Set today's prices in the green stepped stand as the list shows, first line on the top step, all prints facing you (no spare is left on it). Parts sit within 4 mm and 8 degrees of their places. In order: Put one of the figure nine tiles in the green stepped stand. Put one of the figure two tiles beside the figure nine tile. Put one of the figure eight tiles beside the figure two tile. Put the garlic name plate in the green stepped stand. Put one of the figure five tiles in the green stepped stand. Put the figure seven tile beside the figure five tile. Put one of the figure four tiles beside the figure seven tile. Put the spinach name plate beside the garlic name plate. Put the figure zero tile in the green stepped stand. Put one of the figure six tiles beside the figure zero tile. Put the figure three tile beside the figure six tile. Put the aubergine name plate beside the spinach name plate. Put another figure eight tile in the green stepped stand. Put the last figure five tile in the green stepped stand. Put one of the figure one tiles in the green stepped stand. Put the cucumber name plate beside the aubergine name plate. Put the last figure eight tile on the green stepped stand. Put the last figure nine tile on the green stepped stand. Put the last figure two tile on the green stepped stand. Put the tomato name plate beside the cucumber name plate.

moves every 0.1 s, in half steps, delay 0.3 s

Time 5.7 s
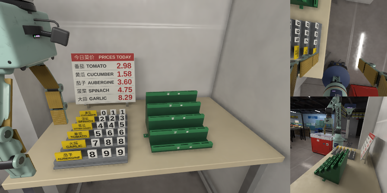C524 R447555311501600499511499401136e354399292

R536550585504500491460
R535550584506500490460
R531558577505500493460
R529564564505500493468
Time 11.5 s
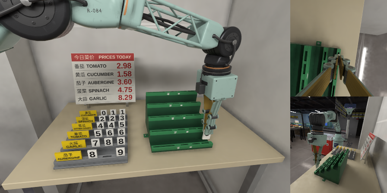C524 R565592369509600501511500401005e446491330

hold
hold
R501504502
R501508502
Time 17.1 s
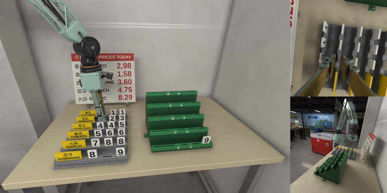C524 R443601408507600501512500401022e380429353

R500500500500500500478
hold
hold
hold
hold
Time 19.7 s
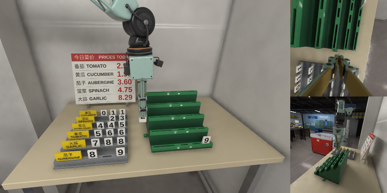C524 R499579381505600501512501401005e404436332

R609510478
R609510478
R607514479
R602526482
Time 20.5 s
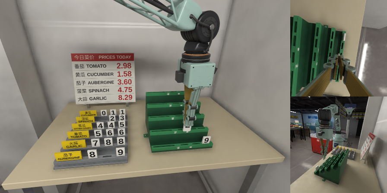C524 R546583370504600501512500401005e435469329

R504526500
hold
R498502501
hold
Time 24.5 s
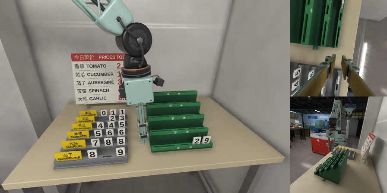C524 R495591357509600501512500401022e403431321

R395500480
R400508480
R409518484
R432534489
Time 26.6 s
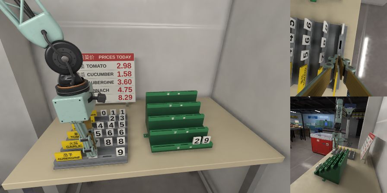C524 R450601348507600501511500401005e386418320

R508418502
R531416506
R559432511
R585464517
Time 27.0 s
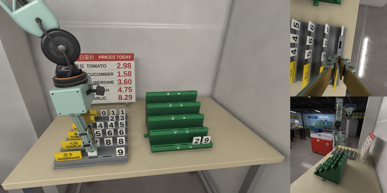C524 R450593349508600501511500401005e380414317

R600494520
R606512521
R606514521
R606514521
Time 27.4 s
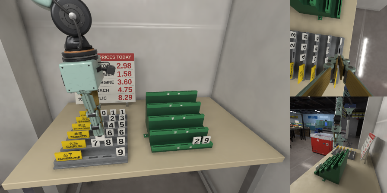C524 R461578351506600501512500401005e378413315

R605514520
R605514520
R606516521
R606516521
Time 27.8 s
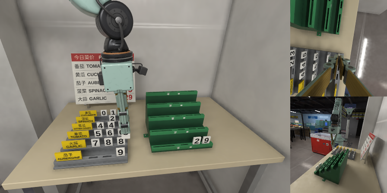C524 R484580355504600500511500401005e394424319

R606516521
R605514520
R605516520
R602520519
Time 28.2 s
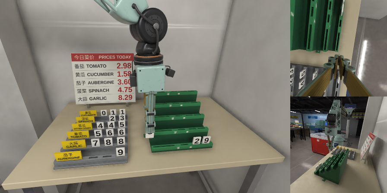C524 R507583360505600500511500401005e409437323

R596526520
R575534516
R554540511
R531538506
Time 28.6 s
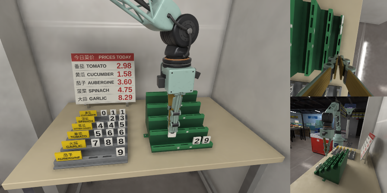C524 R529585364504600500511500401005e424453326

R513530502
R502516499
R500506500
hold
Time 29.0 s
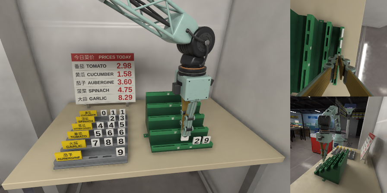C524 R541593367505600500511500401005e433466328

hold
hold
hold
R500504500
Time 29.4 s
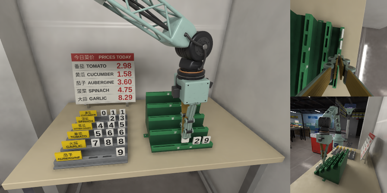C524 R541595367507600501511500401005e433466328

R500508500
R500510500500498500500
R500510500
R500512500
R500512500
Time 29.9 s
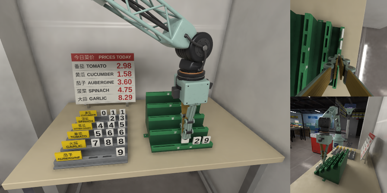C524 R541596367507600501511500401005e433466329

R500512500
R500510500
R500510500
R500510500
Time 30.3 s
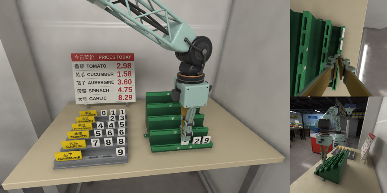C524 R541598367507600501512500401005e434467329

R500510500
R500508500
R500504500500500500516
hold
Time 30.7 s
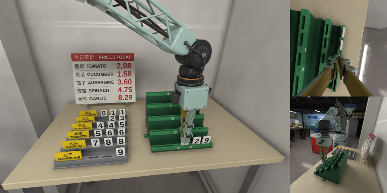C524 R541601367507600501512500401005e434468329

hold
hold
hold
hold
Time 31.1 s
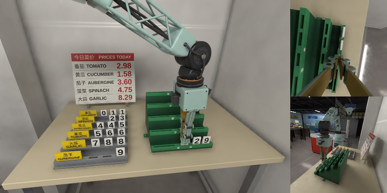C524 R541602367507600501512500401011e435469329

hold
hold
R497480499
R490462499
R465450499
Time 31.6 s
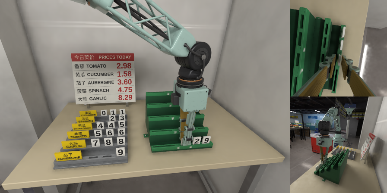C524 R541602367507600501512500401022e435469329

R437456498
R413468496
R400484493499500503500
R397496495
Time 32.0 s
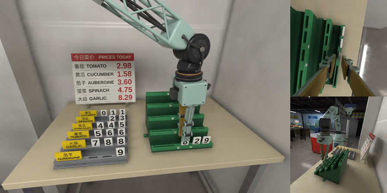C524 R538595367507600501512500401022e431463328

R397498495
R394498495
R394498495499500507500
R395498496
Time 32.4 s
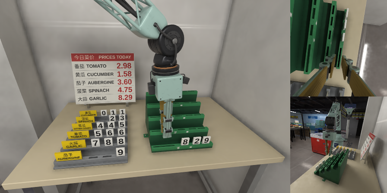C524 R517591366508600501512500401022e417446327

R396500494
R394498495
R395498496
R395498496498500508500
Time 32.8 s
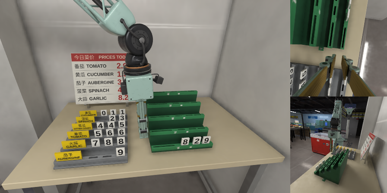C524 R494591364508600501512500401022e404433325

R396500494
R397500495
R396498494
R395498496
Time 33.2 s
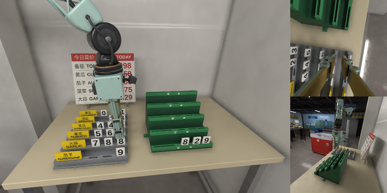C524 R471591363507600501512500401022e390423325

R397500495499502507500
R401508495
R410518495
R435534497
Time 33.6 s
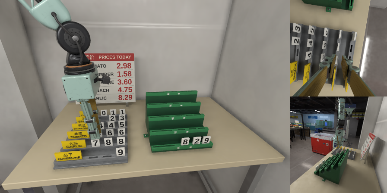C524 R448590362507600501512500401022e377415323

R463546500
R487544501
R496530500
R499514498
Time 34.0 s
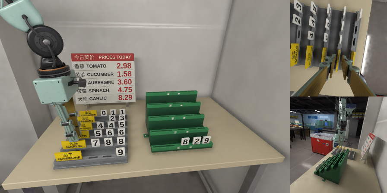C524 R429594361506600501511500401022e370411324

hold
hold
hold
R500500500500500500478
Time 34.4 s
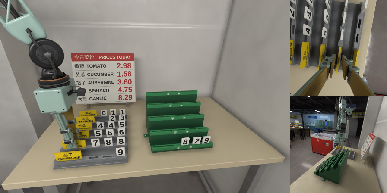C524 R427601361504600500511500401022e375415328

hold
hold
hold
hold
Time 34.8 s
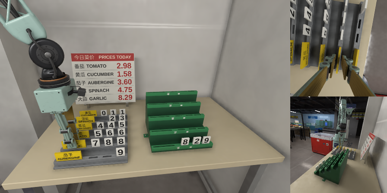C524 R427601361503600500511500401022e375415328

hold
R500496500
R500482500
R500460500
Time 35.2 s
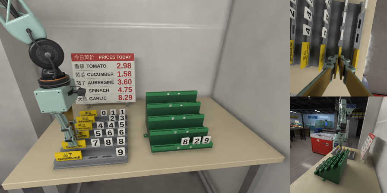C524 R427601361503600500511500401005e375415328

R503434501
R507418501
R530416501
R558432502
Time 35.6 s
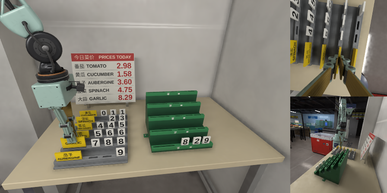C524 R427595361504600501511500401005e371412325

R586464503
R600492504
R608510504
R608514504
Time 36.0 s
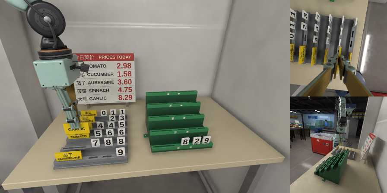C524 R436578361503600501511500401005e364407318

R608514504
R607514503
R607514503
R607516503
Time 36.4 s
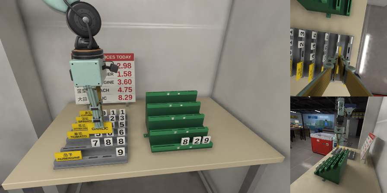C524 R458580362501600500511500401005e378415321

R608516504
R607516503
R605514504
R605514504
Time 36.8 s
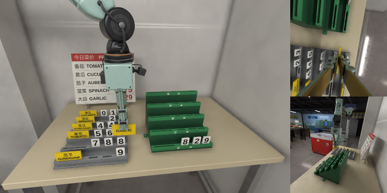C524 R481582363501600500511500401005e394424323

R602518503
R596526504
R577536503
R553542500
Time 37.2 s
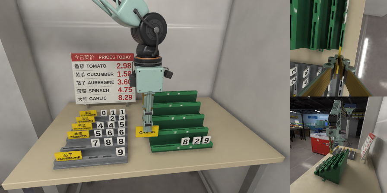C524 R504585364501600500511500401005e408437325

R530538500
R512528500
R503514501
hold
